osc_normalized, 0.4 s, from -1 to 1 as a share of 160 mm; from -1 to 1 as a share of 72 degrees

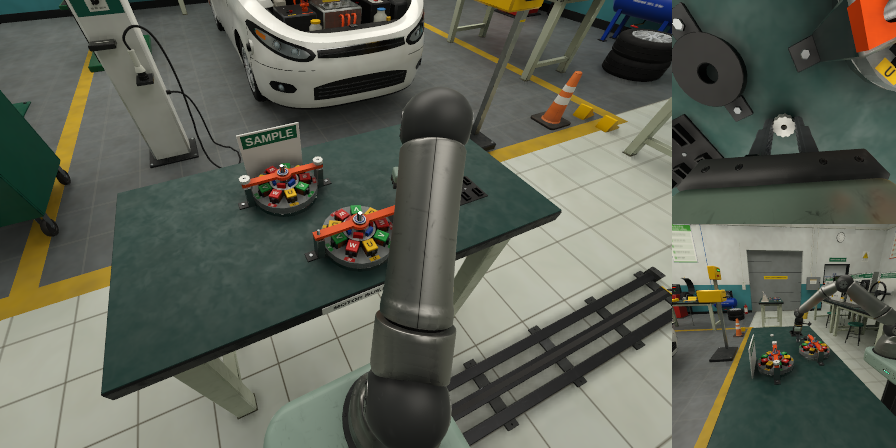R 522 -352 17, 0 0 -100, 36 93 0, 30. Camera 4 118 671, 60 -26 -76, -40 -91 0

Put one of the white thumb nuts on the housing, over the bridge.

[-0.046, 0.059, 0.365, 0.000, 0.000, 0.163, 0.64]
